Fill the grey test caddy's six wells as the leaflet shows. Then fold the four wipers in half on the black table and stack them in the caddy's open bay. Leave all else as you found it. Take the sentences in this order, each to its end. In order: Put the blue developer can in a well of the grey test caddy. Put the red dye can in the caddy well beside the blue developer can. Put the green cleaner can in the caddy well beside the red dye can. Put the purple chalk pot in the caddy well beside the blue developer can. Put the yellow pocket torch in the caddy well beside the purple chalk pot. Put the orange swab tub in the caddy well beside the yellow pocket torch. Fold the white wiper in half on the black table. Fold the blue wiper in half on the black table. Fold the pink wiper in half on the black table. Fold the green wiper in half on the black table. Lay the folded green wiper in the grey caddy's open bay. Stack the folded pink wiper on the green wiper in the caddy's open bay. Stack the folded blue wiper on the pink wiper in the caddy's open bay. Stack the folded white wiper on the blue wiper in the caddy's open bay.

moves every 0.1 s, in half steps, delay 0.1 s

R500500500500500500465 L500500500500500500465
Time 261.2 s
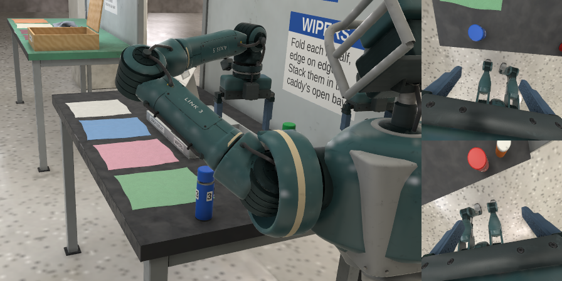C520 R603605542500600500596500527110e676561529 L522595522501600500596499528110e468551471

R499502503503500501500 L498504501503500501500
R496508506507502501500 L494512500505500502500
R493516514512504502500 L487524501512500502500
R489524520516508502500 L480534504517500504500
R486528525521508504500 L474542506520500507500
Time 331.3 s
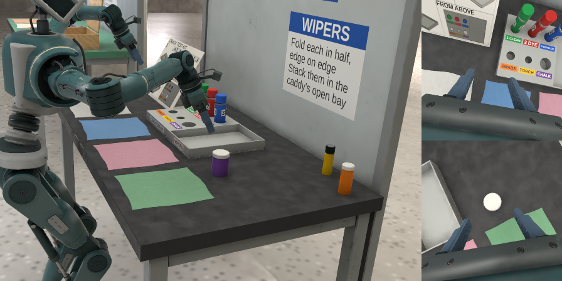C520 R504621603542590508517500401082e438583539 L433602743545587521541500409065e350562780

hold
R503508501500500500495
R507516501
R513530501
R519538503
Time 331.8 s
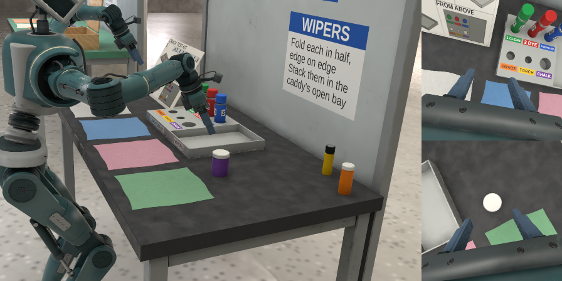C520 R505625604542590508517500402077e439583539 L433602743545587520541500409065e351562780

R520546502
R521550504
R523550504500502500500
R523550504
R525550503
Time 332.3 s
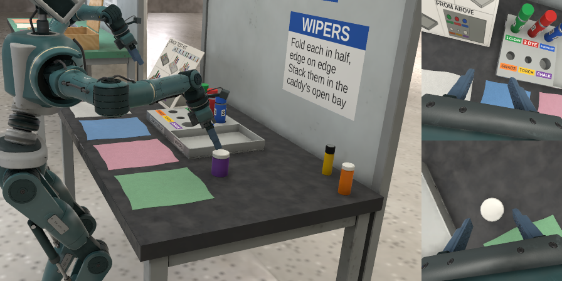C520 R511638604542591507517500401077e442584542 L433602743545587520541500409065e351562780

R523550504
R521546504
R519542503
R516532502
R512520502
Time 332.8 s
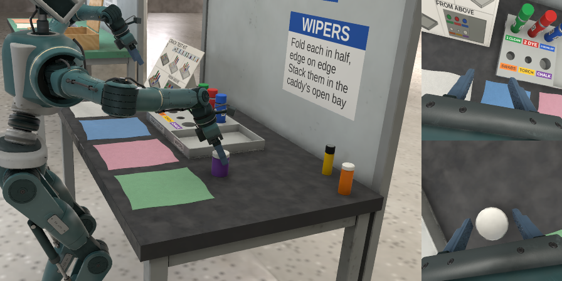C520 R516649605542591507517500401077e446585545 L433602743545587520541500409065e351562780

R505510502
hold
hold
hold
R500498500500500500496
hold
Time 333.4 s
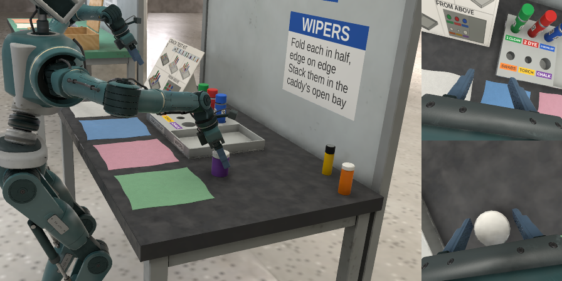C520 R517651605542591507517500401075e447585546 L433602743545587520541500409065e351562780

R500500500500500500496
R500500500500500500496
R500500500500500500496
R500500500500500500496
R500500500500500500496
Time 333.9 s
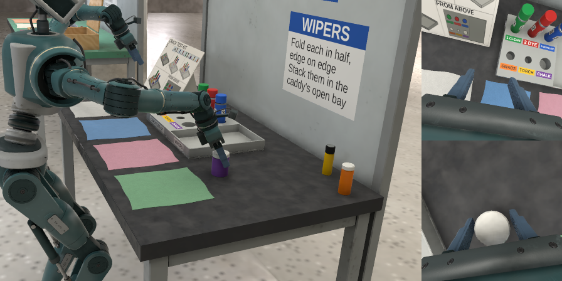C520 R517651606542591507517500401065e447585546 L433602743545587520541500409065e351562780

R500500500500500500496
R500500500500500500496
R500500500500500500496
R500500500500500500496
R500500500500500500496
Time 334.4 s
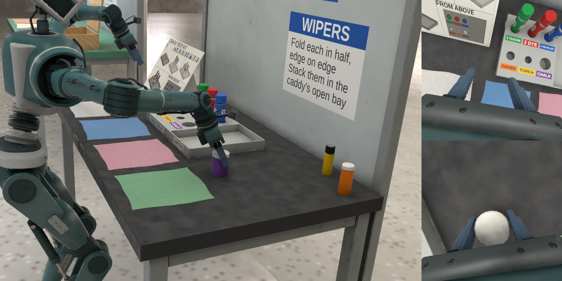C520 R517651605542591507517500401055e447585546 L433602743545587520541500409065e351562780

R500500500500500500496
hold
R500500500500500500496
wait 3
R500488500
R500472500
R498452501e495482498
R498436501e494480496
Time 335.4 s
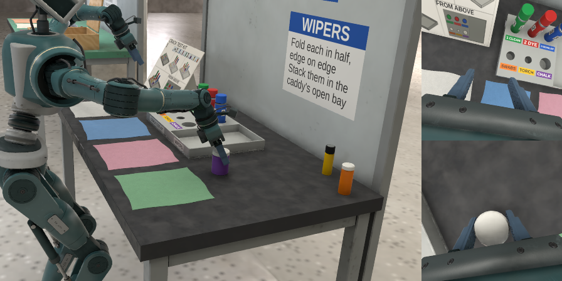C520 R517647605542591507517500401053e446583545 L433602743545587521541500409065e351562780

R498426505
R496432512
R492446529498496501500
R487462546498490501500
R482480561500488500500
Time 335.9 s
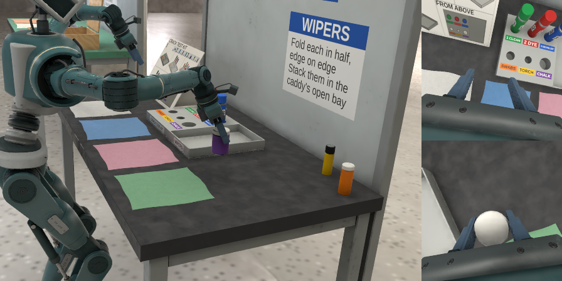C520 R516632609542591507518500402053e447580546 L433602743545587521541500409065e351562780

R478492574502486499500
R479500580500486500500
R477500583500486500500
R476502583500486500500e531480544
R475502581500486500500
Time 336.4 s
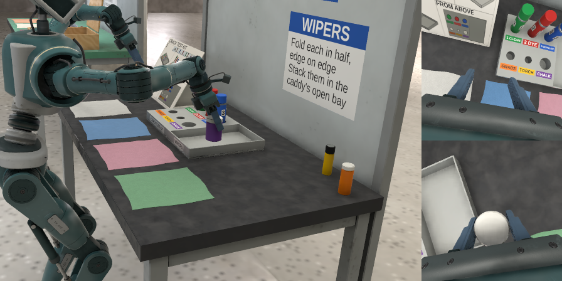C520 R510629630540591513531500405053e456576557 L433602743545587521541500409065e351562780

R477500581500486500500
R477500581500486500500
R477500583500486500500
R476502583500486500500
R474504580502486499500
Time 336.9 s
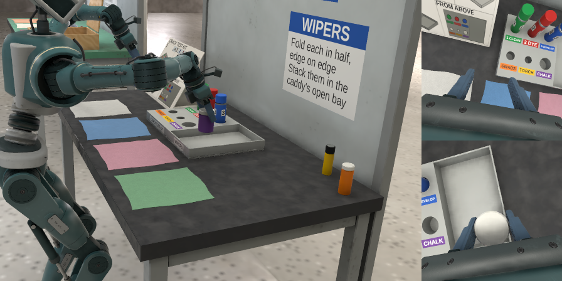C520 R505629651539591517542499409053e463573569 L433602743545587521541500409065e351562780

R473508578502486499500
R471512577500488500500e518492560
R470516575500490500500e516494565
R470520570500490500500e513500559
R471520561500492500500
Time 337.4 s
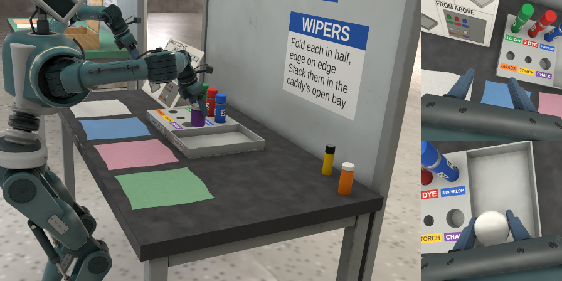C520 R497633674536591522553499415053e469572589 L433602743545587521541500409065e351562780

R478514548500494500500
R485510532500496500500
R493504514
hold
hold
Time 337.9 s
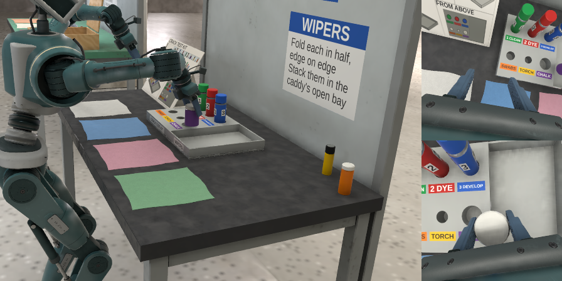C520 R492636683535591523556499417053e470573596 L433602743545587520541500409065e351561780

R500500500
hold
R499500507
R496500512
R496500521
R495502530
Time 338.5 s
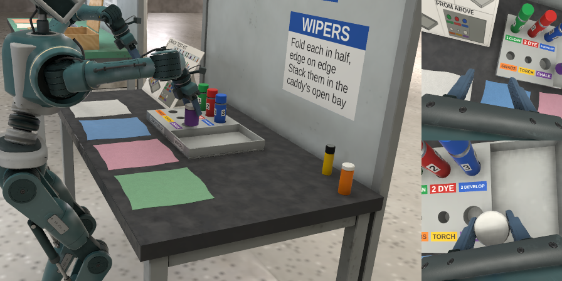C520 R492636685535591523557499417053e470573599 L433602743545587520541500409065e351561780

R494502537
R492502538
R492502538
R492504538
R493508531503498501500
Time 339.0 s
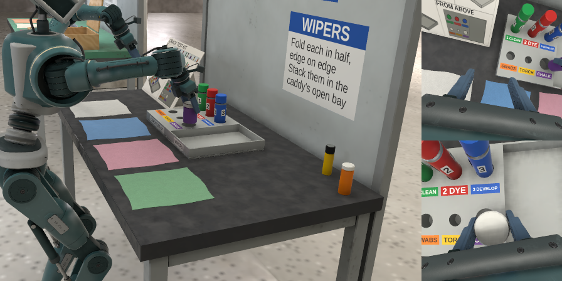C520 R490637694535591523556499417053e471573607 L433602743545587521541500409065e351561780

R496512523
R498512512
R500512504
R500508500
hold
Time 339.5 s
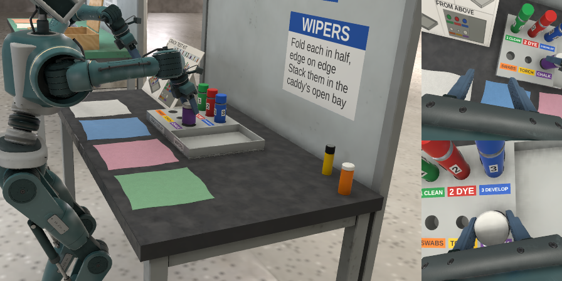C520 R489640699534591525557500418053e470576612 L433602743545587520541500409065e351561780

hold
R501502497
R501504497
R501508497
R500510500
R500514500
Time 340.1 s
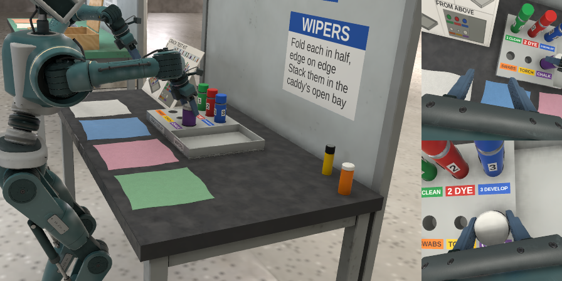C520 R489641699535591525557500418053e471576612 L433602743545587520541500409065e351561780

R500514500
R500510500
R500506500
hold
hold
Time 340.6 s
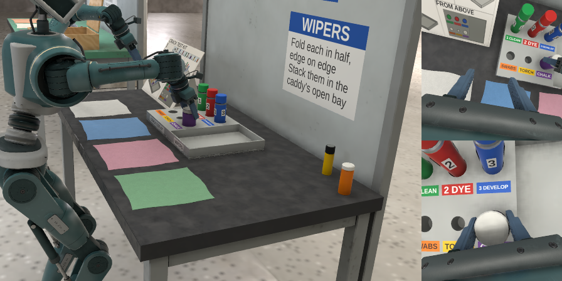C520 R489644699535591525557500418053e471578612 L433602743545587520541500409065e351561780

hold
R500502500
R500506500
R500512500
R500514500
R500516500
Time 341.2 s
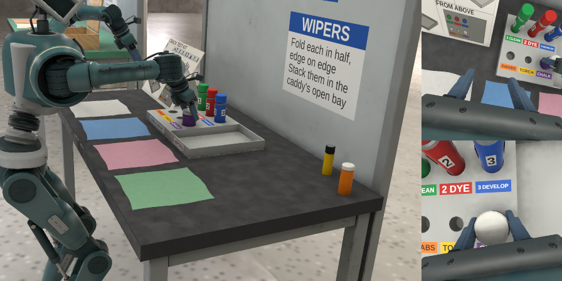C520 R490646699534591525557501418053e471579612 L433602743545587520541500409065e351561780

R500516500
R500514500
R500510500
hold
hold
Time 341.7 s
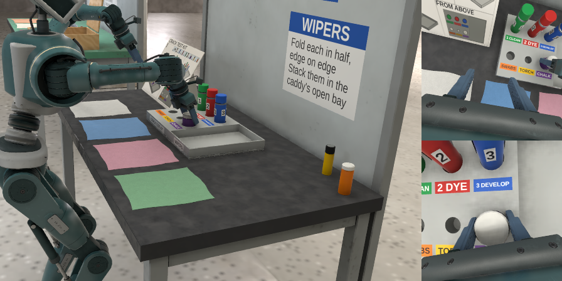C520 R490649699535590525557500418053e471580613 L433602743545587521541500409065e351561780

hold
R500502500498500501519
hold
R500502500
hold
hold
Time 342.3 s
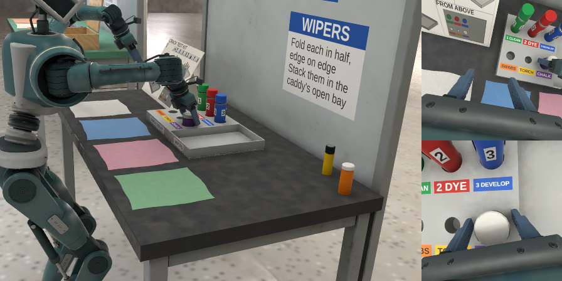C520 R490650699534591524557500418072e471580613 L433602743545587520541500409065e351562780

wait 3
R494488496
R489474494
R482456488
R478442483
R479434476e495458476
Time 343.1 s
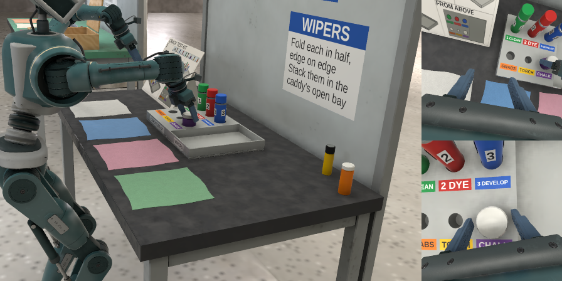C520 R487644697534591524557500418072e471577611 L433602743545587520541500409065e351561780

R488436470499502498500
R505446464502506495500
R522456454504510494500
R540468445505512491500
R551478440505514491496
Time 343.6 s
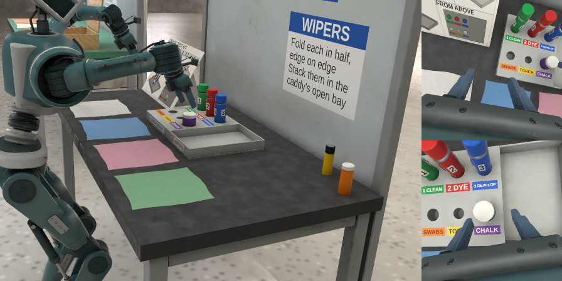C520 R488628687539589524553500415072e469568598 L433602743545587520541500409065e351562780

R559484437505516491500
R561484437504516490500
R561486437504514490496
R561488437504514490500
R563492438504514490496e487502451
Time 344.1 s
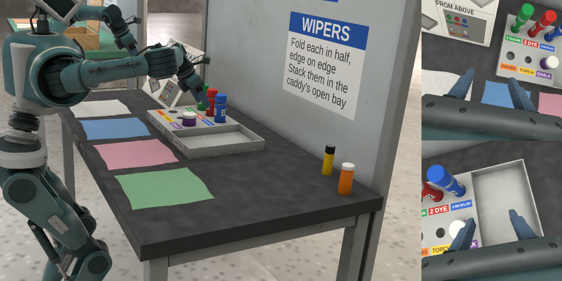C520 R503623670550584522541500409064e467570582 L433602743545587520541500409065e351562780

R563494438503512492500
R563498438503512492500
R564502439501512493500
R566504439501512493500
R566504439501512491500
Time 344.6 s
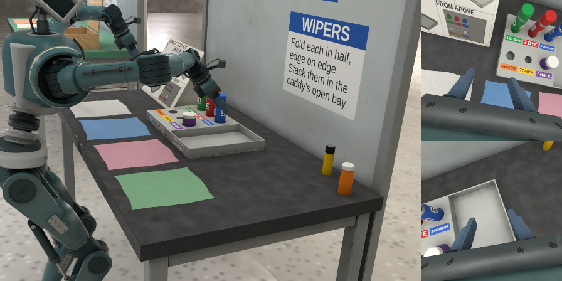C520 R521623653559579518530500405060e464572571 L433602743545587520541500409065e351562780

R564506439503510490500
R564506439503510492500
R564504439501512493500
R565504441501512493500e495506489
R561504443501510493500e496506491
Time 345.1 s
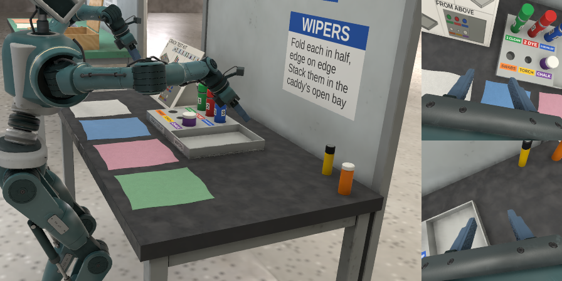C520 R538624636566574513520499402060e462576566 L433602743545587520541500409065e351561780

R554504448501508493500e497506493
R541502462502508495500
R526500474500506496500
R513500488
hold
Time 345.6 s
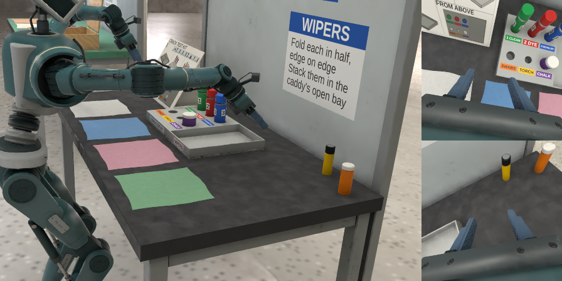C520 R549625625570571509513499401060e461577565 L433602743545587520541500409065e351562780

R500500500
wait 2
B500497502
B499491504
B498484508
B497478511
